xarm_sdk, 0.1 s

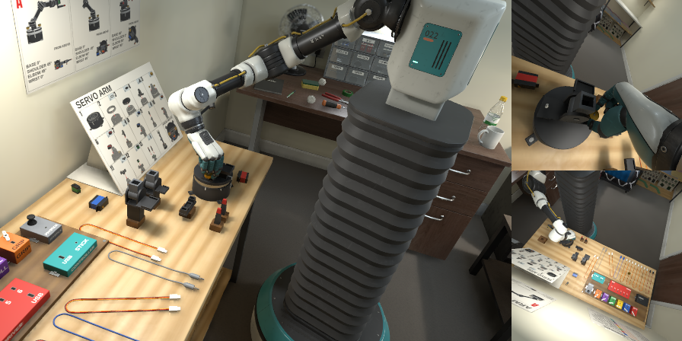R 298 -448 96, 0 1 -100, 5 100 1, 11, tips 16 29 124, 15 65 126, 6 45 69, -10 41 62, -21 41 56. Base. Camera 1099 76 758, -76 -35 -55, -51 84 17
arm.set_servo_cartesian([298.0, -448.4, 96.0, 179.6, -0.1, 177.1])
arm.set_gripper_position(94)
arm.move_thumb(15.5, 29.2, 124.4)
arm.move_index(14.9, 64.8, 125.6)
arm.move_middle(6.4, 44.8, 69.5)
arm.move_ring(-9.8, 41.2, 62.3)
arm.move_little(-21.4, 40.9, 56.1)
base.move(0.0, 0.0, 0.0)

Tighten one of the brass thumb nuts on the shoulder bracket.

arm.set_servo_cartesian([298.0, -448.4, 96.2, 179.7, 0.0, 177.0])
arm.set_gripper_position(142)
arm.move_thumb(15.0, 25.6, 124.4)
arm.move_index(16.9, 68.8, 125.5)
arm.move_middle(6.3, 44.8, 68.6)
arm.move_ring(-9.9, 41.2, 62.0)
arm.move_little(-20.8, 41.0, 55.3)
